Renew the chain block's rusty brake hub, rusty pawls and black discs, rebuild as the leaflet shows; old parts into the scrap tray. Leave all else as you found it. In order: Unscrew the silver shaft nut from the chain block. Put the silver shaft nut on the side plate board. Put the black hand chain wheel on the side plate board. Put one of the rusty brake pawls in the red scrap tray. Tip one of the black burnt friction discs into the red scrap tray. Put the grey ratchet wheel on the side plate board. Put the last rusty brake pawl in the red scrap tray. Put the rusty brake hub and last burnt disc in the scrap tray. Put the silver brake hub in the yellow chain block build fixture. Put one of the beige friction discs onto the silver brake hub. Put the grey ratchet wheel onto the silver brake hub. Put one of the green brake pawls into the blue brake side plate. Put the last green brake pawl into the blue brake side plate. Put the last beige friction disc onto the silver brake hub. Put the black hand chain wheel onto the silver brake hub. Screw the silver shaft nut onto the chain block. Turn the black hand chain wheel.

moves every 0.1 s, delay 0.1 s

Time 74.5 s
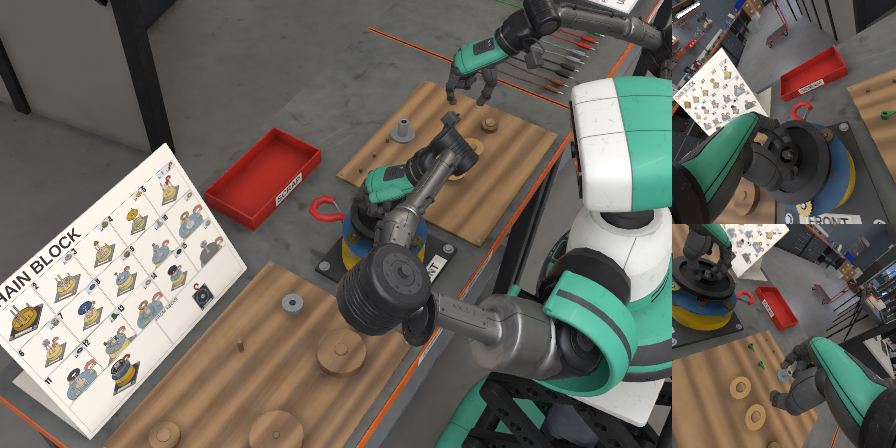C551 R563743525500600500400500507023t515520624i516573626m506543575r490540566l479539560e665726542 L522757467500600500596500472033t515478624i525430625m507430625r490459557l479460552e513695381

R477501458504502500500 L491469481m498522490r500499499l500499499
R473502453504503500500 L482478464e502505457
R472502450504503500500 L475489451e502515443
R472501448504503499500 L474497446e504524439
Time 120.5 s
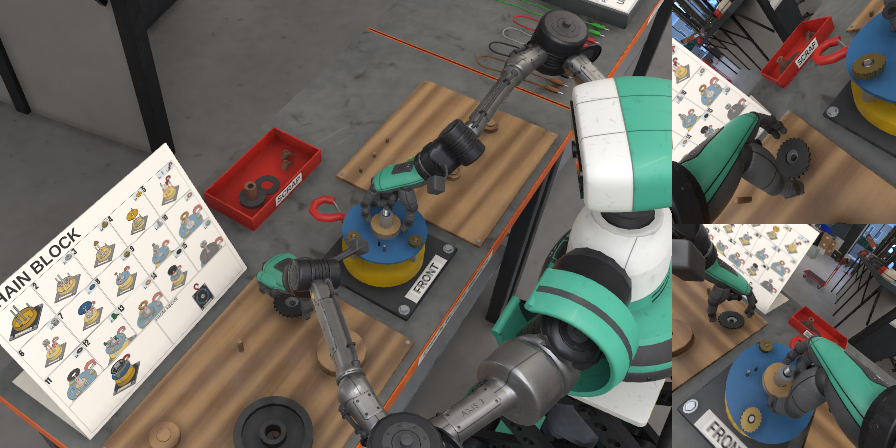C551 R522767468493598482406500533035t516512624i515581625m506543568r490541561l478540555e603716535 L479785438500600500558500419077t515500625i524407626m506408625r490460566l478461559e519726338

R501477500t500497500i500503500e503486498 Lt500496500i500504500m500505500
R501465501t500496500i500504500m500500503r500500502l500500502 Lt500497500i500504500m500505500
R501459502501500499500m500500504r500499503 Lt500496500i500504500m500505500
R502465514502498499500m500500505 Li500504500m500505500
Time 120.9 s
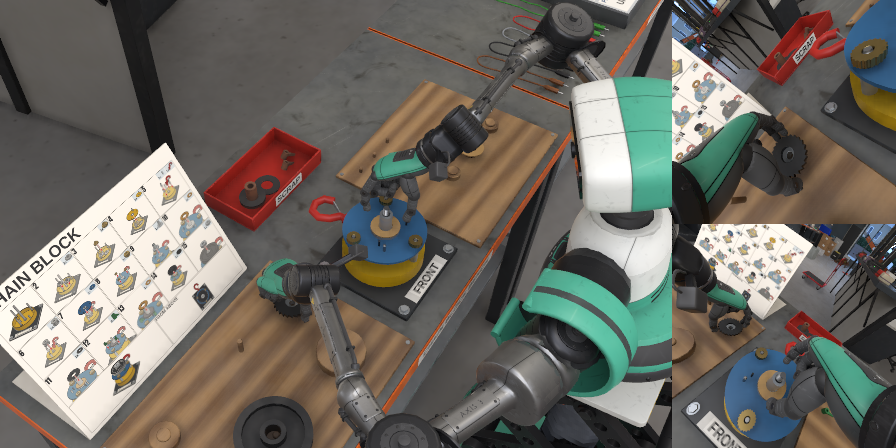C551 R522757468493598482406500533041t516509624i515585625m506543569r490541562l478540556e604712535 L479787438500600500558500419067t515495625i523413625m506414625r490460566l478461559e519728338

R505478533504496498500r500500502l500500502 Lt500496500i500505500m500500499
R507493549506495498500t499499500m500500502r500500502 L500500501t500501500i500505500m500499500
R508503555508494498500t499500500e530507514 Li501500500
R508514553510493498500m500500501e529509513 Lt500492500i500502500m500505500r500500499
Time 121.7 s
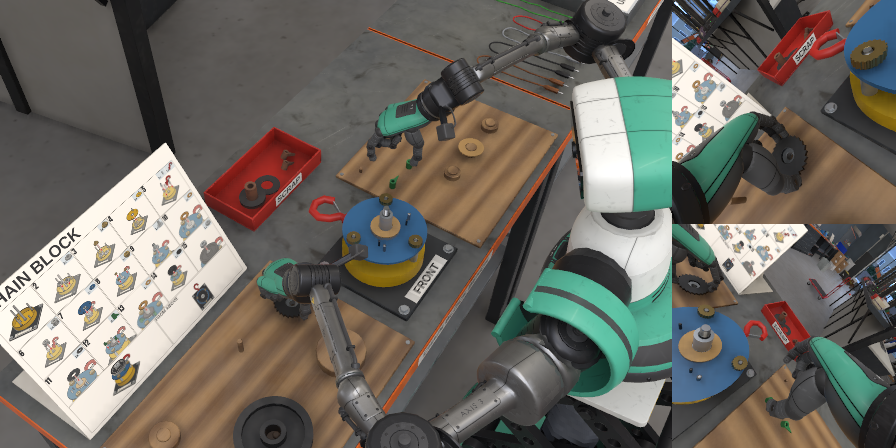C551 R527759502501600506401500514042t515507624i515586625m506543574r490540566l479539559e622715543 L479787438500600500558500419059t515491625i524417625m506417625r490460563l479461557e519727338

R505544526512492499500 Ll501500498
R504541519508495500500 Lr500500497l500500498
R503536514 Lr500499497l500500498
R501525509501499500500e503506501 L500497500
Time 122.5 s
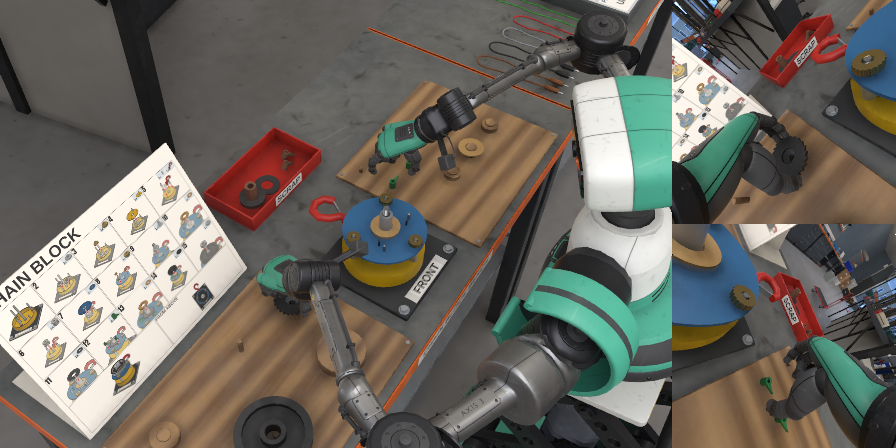C551 R529781514501598521400500503042t515507624i515586625m506543574r490540566l479539559e627724545 L479784438500600500558500419059t515492624i524418625m506418625r490459558l479460552e519726338

L500470500
L502465501500498500500
L506461503500495500500t500477497r500498499l500499499
L511461507500491500500e498486506
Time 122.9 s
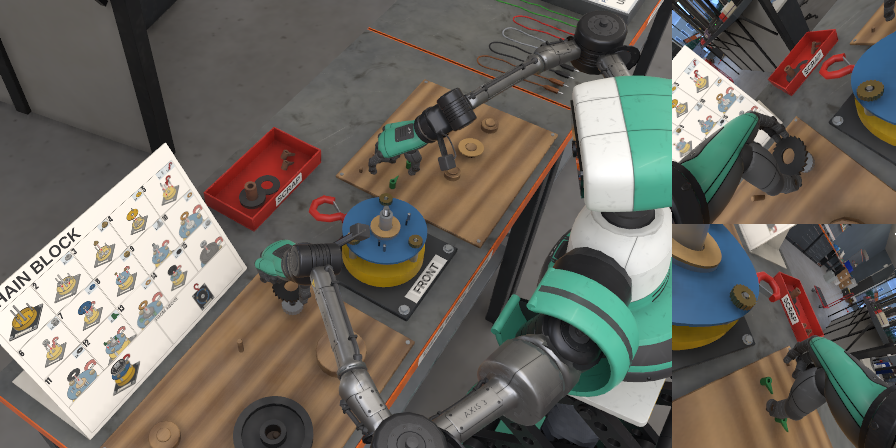C551 R529781514501598521400500503042t515507624i515586625m506543574r490540566l479539559e627724545 L479772438500600500560500420059t515492625i524418625m507418625r490458556l478459551e519725337

L517464511500487500500e496483510
L521470514500483500500
L523479515499481500500
L522481516500481500500
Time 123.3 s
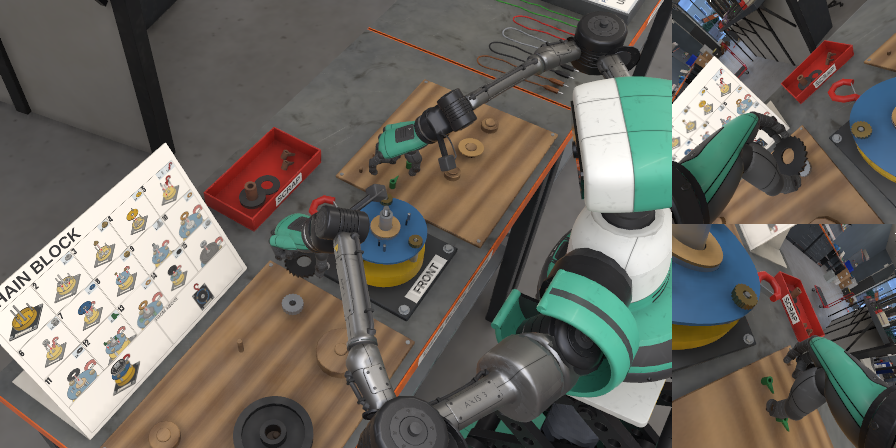C551 R529781514501598521400500504042t515507624i515586625m506543574r490540566l479539559e627724545 L486759443500600500574500433059t514492624i524418625m507418625r490457556l478458551e518719341

L523485516500481500500
L525486516500481500500
L529486519500481500500e492475534
L534487522500483500500e494472539
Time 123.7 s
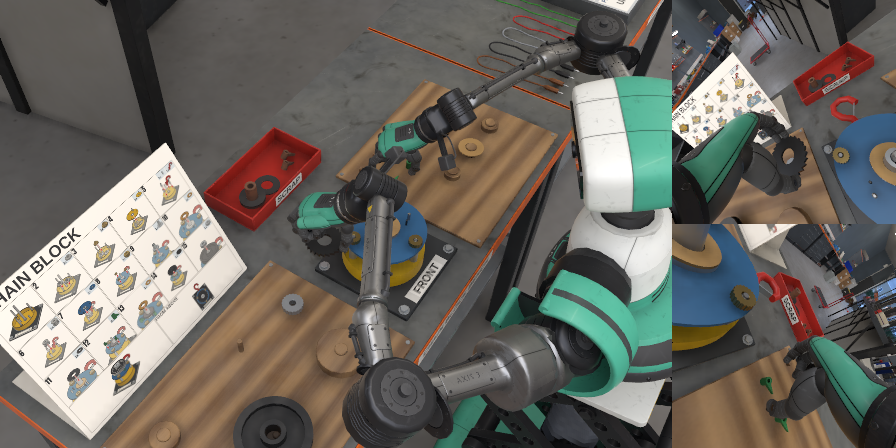C551 R529781514501598521400500504042t515507624i515586625m506543574r490540566l479539559e627724545 L495753449500600500589500455059t514492624i524418625m507418625r490457556l478458551e514712350

L540490526500485500500e496471545
L543493528500490500500e498474547
L543498528t502477497e501479547
L538502525500498499500
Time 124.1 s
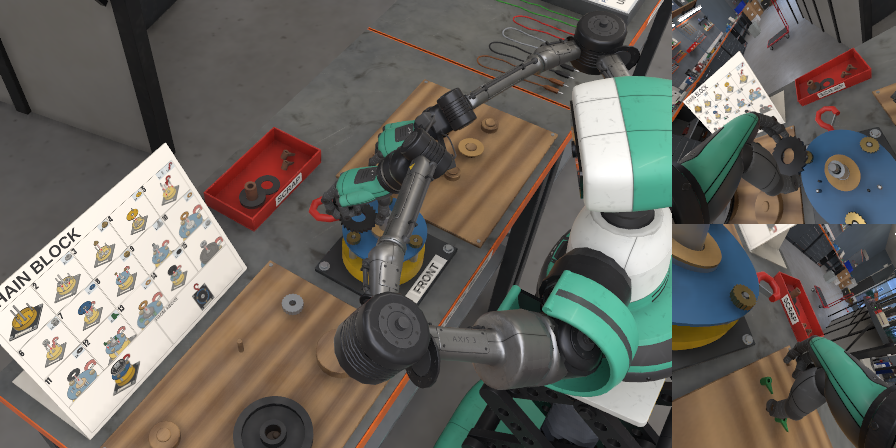C551 R529781514501598521400500504042t515507624i515586625m506543574r490540566l479539559e627724545 L511750460499600500596501471059t514492624i524418625m507418625r490457556l478458551e512701367

L530508520
L519513513
L509519506500501500500
L502517501
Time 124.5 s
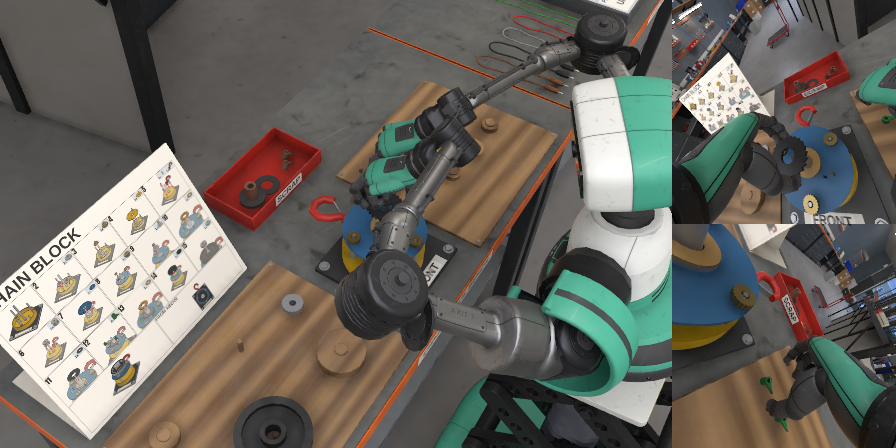C551 R529781514501598521400500504042t515507624i515586625m506543574r490540566l479539559e627724545 L522754467500600500596500473059t515492624i524418625m507418625r490457556l478458551e512697380

hold
hold
hold
L501499500
hold
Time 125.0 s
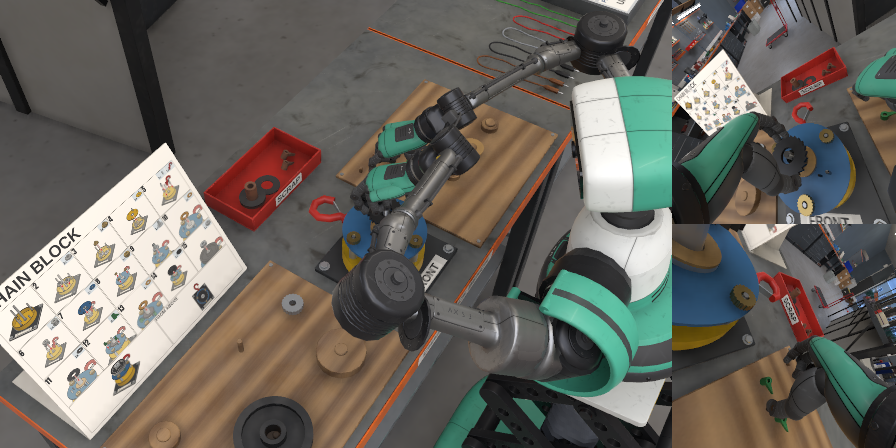C551 R529781514501598521400500504042t515507624i515586625m506543574r490540566l479539559e627724545 L522757467500600500596500472059t515492624i524418625m507418625r490457556l478458551e511699381

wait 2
Rt500506500i500494500 L501500501499500500500
Rt500511500i500489500 L501501502
Rt500512500i500488500 L501504502
Rt500504500i500496500 L500506501
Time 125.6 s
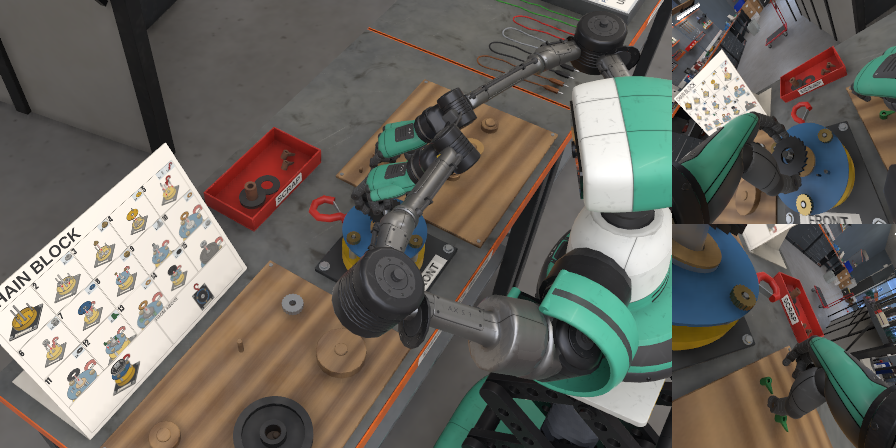C551 R529781514501598521400500504031t515515624i515578625m506543574r490540566l479539559e627724545 L522758467500600499596500472059t515492624i524418625m507418625r490457556l478458551e512699382

Rt500498500i500499500 L500508499
Rt500502500i500498500 L500510499
Rt501506499i501492499m500500499 L500513499
Rt500501500i500498500m500501500 L501515500e499502503
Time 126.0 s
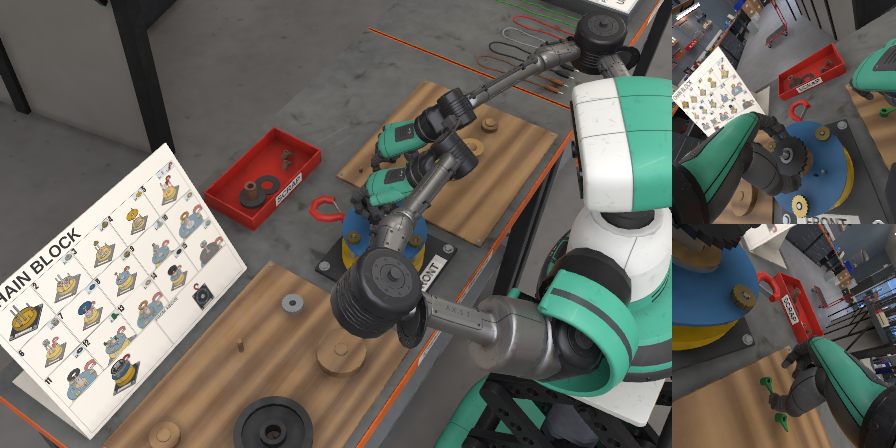C551 R529781514501598521400500503026t515518624i515575625m506543574r490540566l479539559e627724545 L522761467500600499596500472059t515492624i524418625m507418625r490457556l478458551e511700383

Rt500503500i500497500 L501514500
Rt500500501i500502500m500500501 L500511500
Ri500501500 L500506500
L500502500
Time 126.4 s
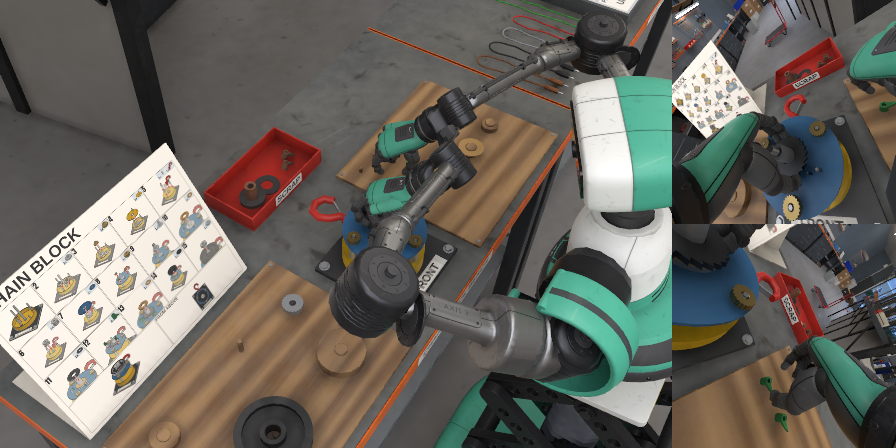C551 R529781514501598521400500504022t515521625i516572625m506544574r490540566l479539559e627724545 L522767467500600499596500472059t515492624i524418625m507418625r490457556l478458551e510701384

hold
Lt503477497m499512497
hold
R501504499t500506499i500496500 Lt501488500i500506500m500506499
R501511497500501500500 Lt499500500i501500500m501500500
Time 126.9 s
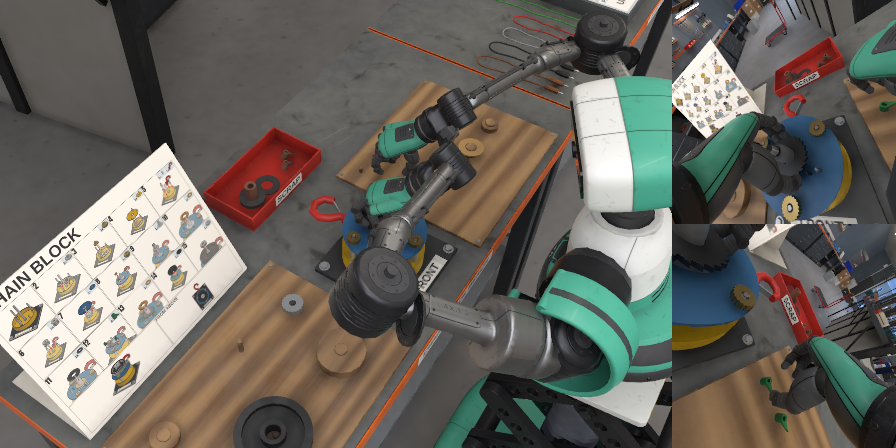C551 R529781514501598521400500504022t515521625i516573625m506543575r490540566l479539559e627724545 L522767467500600499596500472059t516492624i524418625m506418625r490457556l478458551e510701384

R502517496t500506500i500496500 L500499500t499501500i500499500m501499500
R501518497i500496500 Lt499501500i500498500m500498500
R501514499t500503500i500496500 L500490500t500501500i499498500m500498500
R500507500t500504500i500496500 L501476499t500502500i500497500m500497500
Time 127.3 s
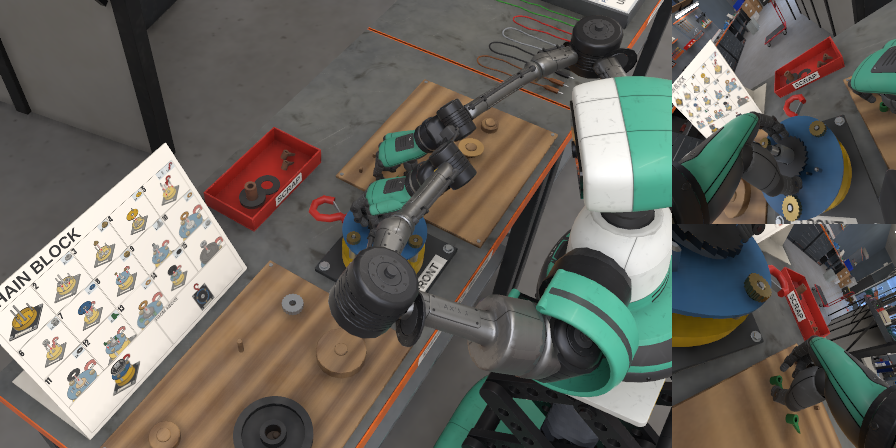C551 R530787513501598521400500504013t515527625i516568625m506543574r490540566l479539559e626726545 L522767467500600499596500472063t515494624i524416625m507416625r490457556l478458551e510701384

Rt500505500i500496500 L500462498t500505500i500493500m500493500r500502504l500502503
Ri500496500 L499456496t500504500e508485490
Rt500504500i500495500 L492463485t500502500r500502507l501502506e506490477
Rt500505500i500495500 L482478468l501500504e503501458
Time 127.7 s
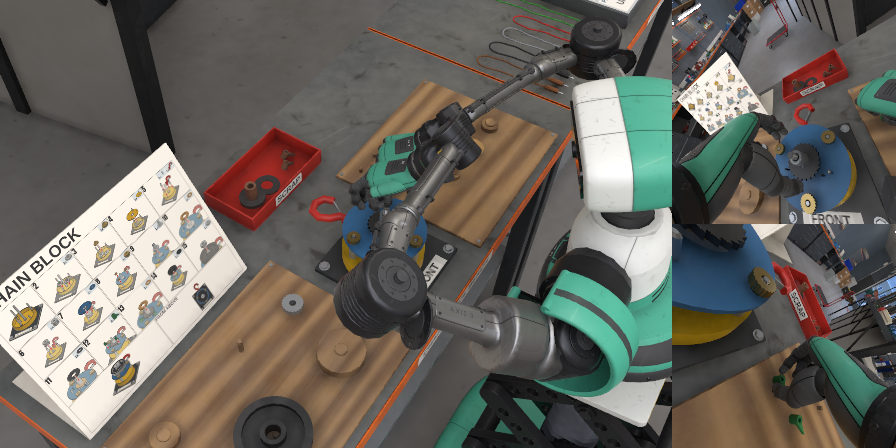C551 R530789513501598521400500504006t516532625i516563625m506543574r490540566l479539559e626727545 L522752467500600499596500472074t515498624i524410625m507409625r490459559l478460553e512698381

Ri500495500 L474493452l501500502
Rt500501500i500499500 L471501446r500500502l500500502
R500500499t500504498i501495498m500500499 L471505446r500500502
Rt500509497i501491497m500500497r500500498l500500498 L472507447
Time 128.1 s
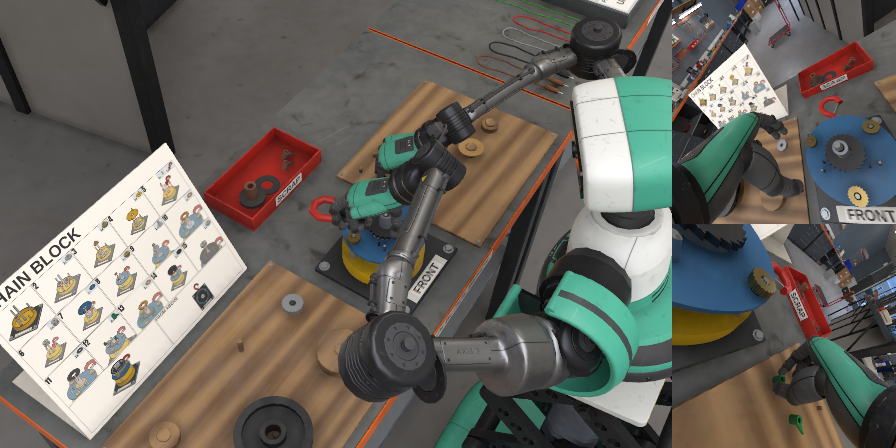C551 R529788513501598521400500504003t515534625i516560626m506543574r490540566l479539559e626727545 L512749448500600500596500472075t515498624i524409625m507409625r490460564l479460557e513702361

R501495500t501512496i502489496r500500497 L473508447r500500502l500500502
R501486500m500500497l501500497 L473508447
R500473500t501512496m500500497r500500497 L473508446
R500462499m500500497r500500497l501501498e503482499 L474509446
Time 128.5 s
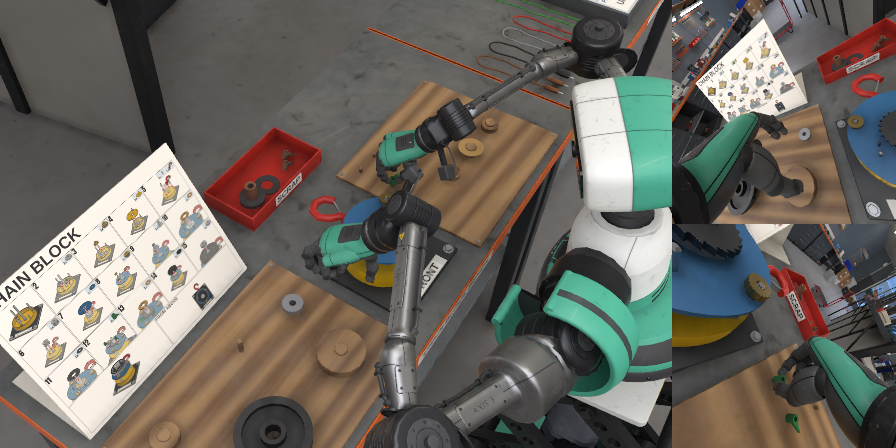C551 R530785513501598521400500504001t515535624i517559625m506544571r491540563l479539557e627726545 L500752427500600500596500472075t515498624i524409625m507409625r490460566l478460559e521717337

R500455494m500500497l500500498 L474509446
R500451485t502511497m500500497r500500497l500500498 L474508446
R500455474 L473508446500500500500e538537476
R499460464m500500497r499501497l500501498 L473509447e536534481
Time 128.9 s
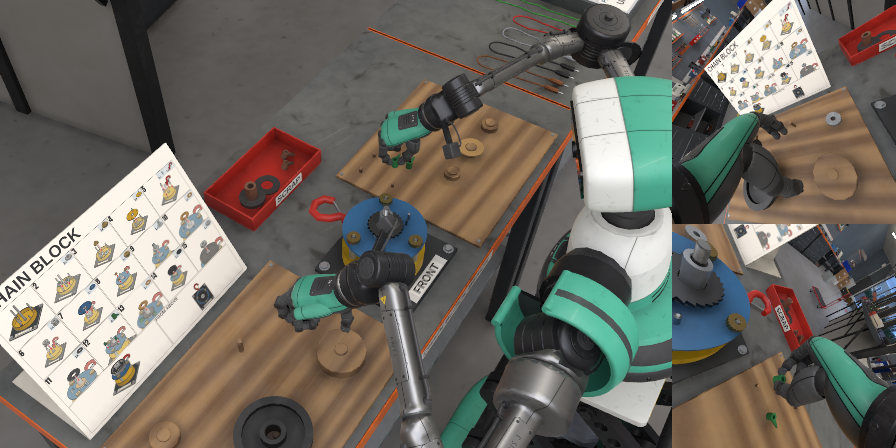C551 R529767509501598521400500504001t515536624i517559625m506544567r491540560l479540554e627719545 L490756405500600500596500472075t515498624i524409625m507409625r490460566l478460560e536733321

R499467457 L473509447e532530487
R498468453m500500497l500501498 L473509447e530522490
R498474451500501499500 L476515450e527521493
R496476450500503500500m500501498r500501499l500501499 L478522457500499500500
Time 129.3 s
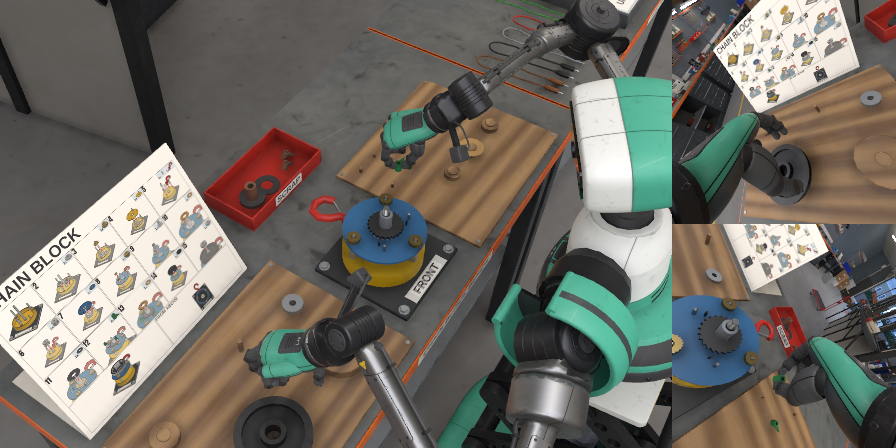C551 R529754492501598521400500505001t515536624i517559625m506544564r490541557l479541552e618711540 L479759384500600500596500472075t515498624i524409625m507409625r490460566l478460560e549745315

R494485448499506500500 L484532467
R491490447499509500500e458479466 L489533479
R488495447500511499500r500502499e457479460 L494526489
R487500448500511499500e458484456 L498513496
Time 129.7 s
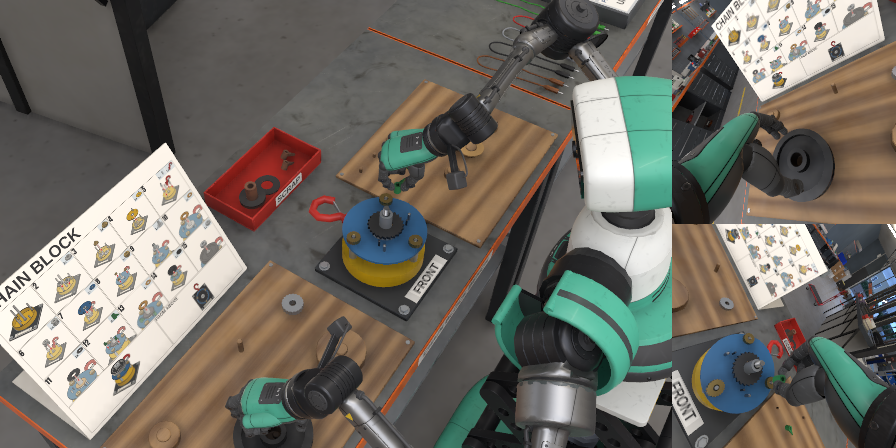C551 R526748471503598520401500514001t515536624i517559625m506545563r490541557l478542551e602703530 L473771372501600500596499472075t515498624i524409625m507409625r490460566l478460560e558750314

R488508456500509500500
R491519469500506501500
R493527483
R495529491499501500500
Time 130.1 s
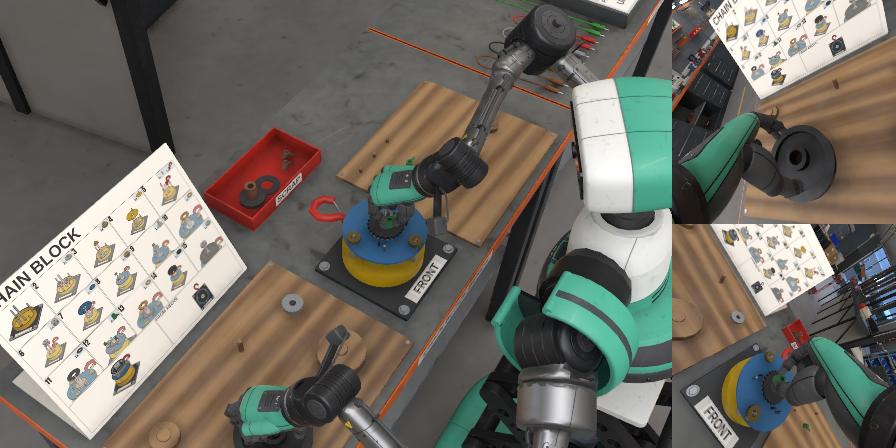C551 R522753455505598521403500525001t516536624i517559625m506545563r490543556l478542551e588699515 L473773371500600500596500472075t515498624i524409625m507409625r490460566l478460560e559751314

R496522496
R498511498
hold
hold
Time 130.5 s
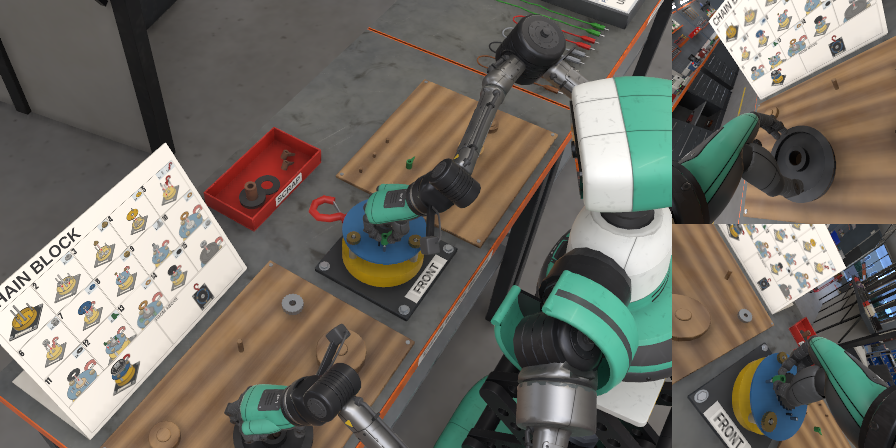C551 R521760454506598520403500526001t516536624i517559625m506545563r490543556l478542551e584703512 L473773372500600500596500472075t515498624i524409625m507409625r490460566l478460560e559751314

hold
hold
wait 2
R500500500502500501500
R501502501503500502500
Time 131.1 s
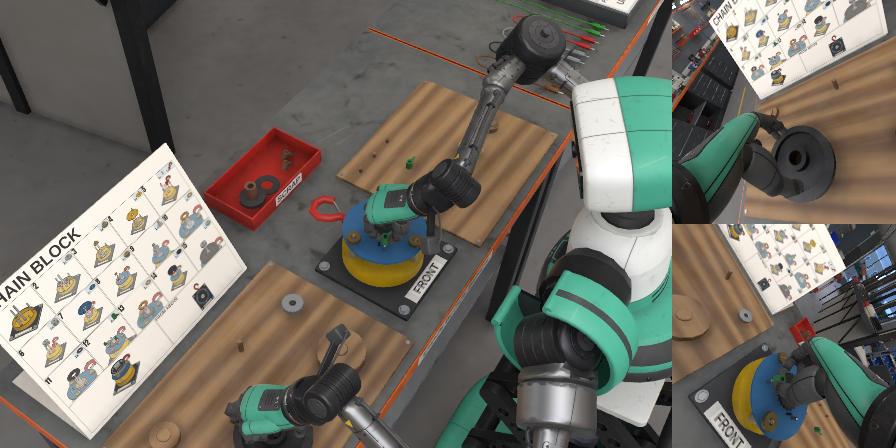C551 R521760454505598520403500526001t516536624i517559625m506545563r490543556l478542551e584703512 L473773371500600500596500472075t515498624i524409625m507409625r490460566l478460560e559751314

R501505501503500502500t503511497i501490497
R500507501
R500509500
R500510500e499501499
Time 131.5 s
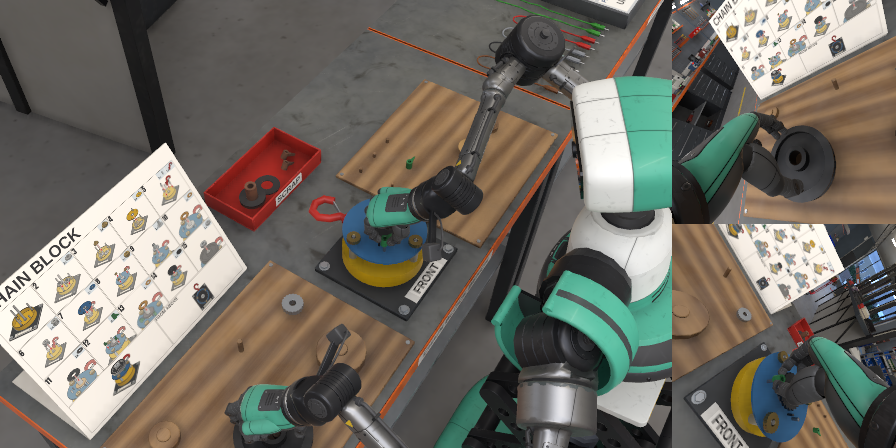C551 R521762454503597523403497526001t517536624i516560626m506545563r490543556l478542551e584703512 L473773371500600500596500472075t515498624i524409625m507409625r490460566l478460560e559751314

R501511500
R500511500
R500507500
Rt500510496i501489496
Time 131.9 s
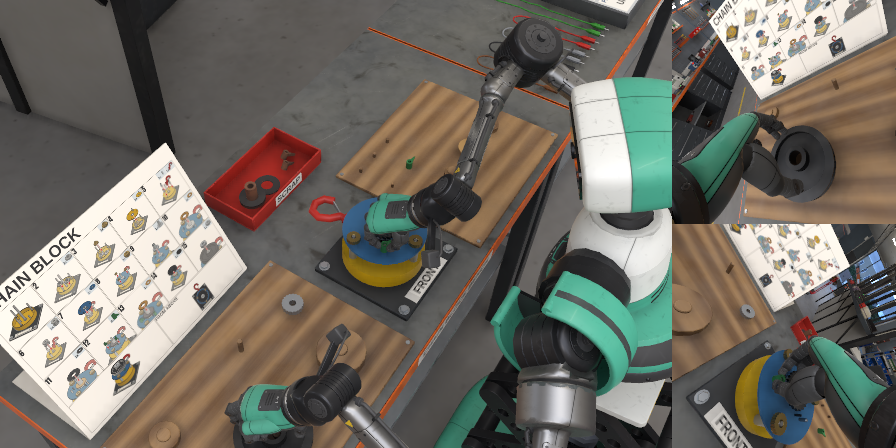C551 R521767454503597523403497526001t517536624i516559625m506545563r490543556l478542551e583704511 L473773371500600500596500472075t515498624i524409625m507409625r490460566l478460560e559751314

R500500500
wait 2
Rt500506499i501495499
R500499500t500501500i500501500
R500498500t500499500i500501500
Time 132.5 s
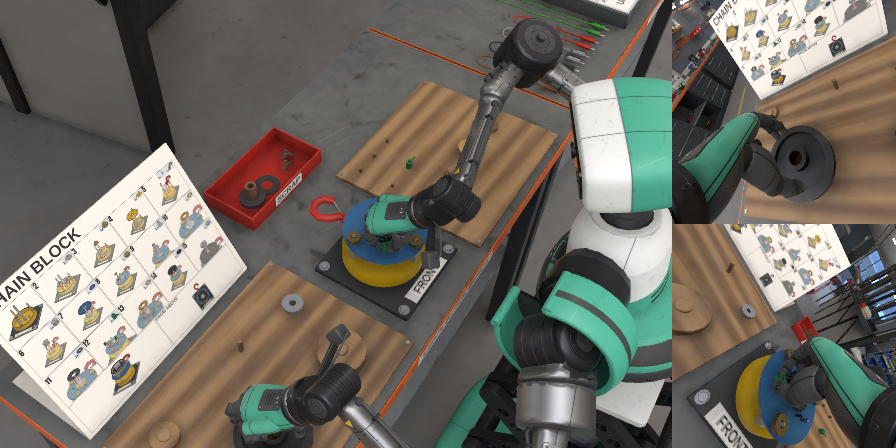C551 R521767454503597523403497526001t517535624i516559625m506545563r490543556l478542551e583704511 L473773371500600500596500472075t515498624i524409625m507409625r490460566l478460560e559751314

R500496500t500499500i499501500
R500484500t500498500i499502500
R501470501t500498500i499503500
R501459503t500491500i500508500m500499504r500499504l500498502
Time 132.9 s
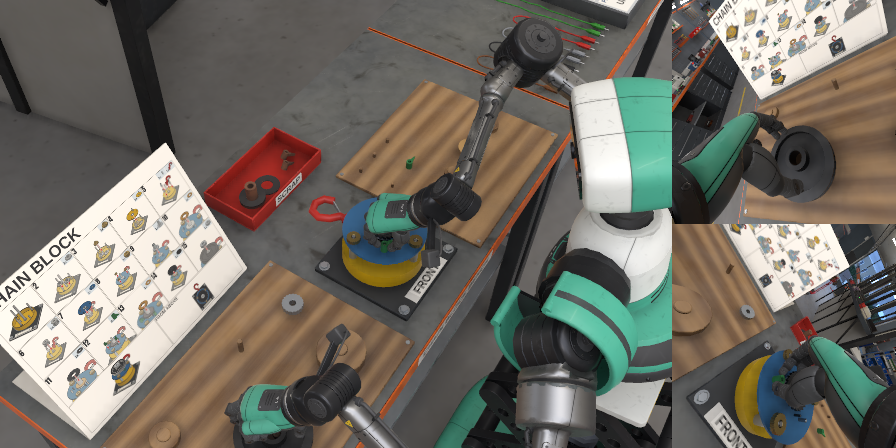C551 R521764454503597523403497526004t517534624i515561626m506545563r490543556l478542551e583703511 L473773372500600500596500472075t515498624i524409625m507409625r490460566l478460560e559751314

R502459508t499488500i500511500l501498503e512484504
R505471526500499500500m500499508r500498507l501498505e521490519
R509485544500498500500t499494500r500500504l500500504e531498534
R511498557500497499500m500500506r500501503l500500502e537509543
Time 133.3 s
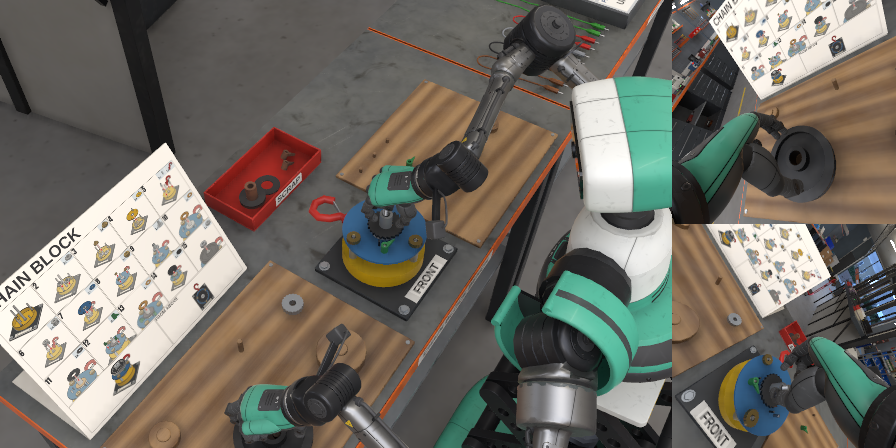C551 R521749458503597523403497525020t516523625i515572626m506544568r490542560l479539554e589698514 L473773371500600500596500472075t515498624i524409625m507409625r490460566l478460560e559751314

R511502559500497499500r500500502l500500502e540512541
R511506558500497500500e542515538
R512508557500497500500m500500501l500500502e544517534
R513511556500496500500r500499501e546518530
